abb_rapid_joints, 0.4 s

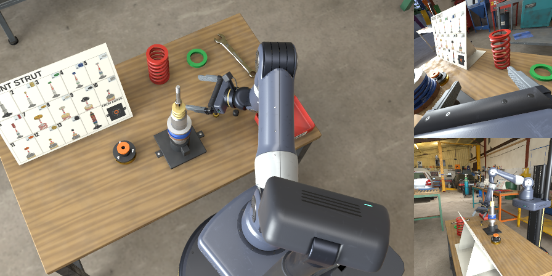R joints 39 77 87 103 63 16, 558 -156 131, 80 47 -38, 52 -86 1, 110. Torso joints 541. Base. Camera -39 360 1584, 28 -28 -92, -64 -77 4
MoveAbsJ [39.2,77.1,86.7,103.0,63.2,16.3], vmax, fine, tool0;
g_MoveTo 110.0;
Set_torso [540.9];
Set_base [0.0,0.0,0.0];

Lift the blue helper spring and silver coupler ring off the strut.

MoveAbsJ [47.0,73.3,103.5,98.0,67.3,3.1], vmax, fine, tool0;
Set_base [0.0,0.1,0.0];
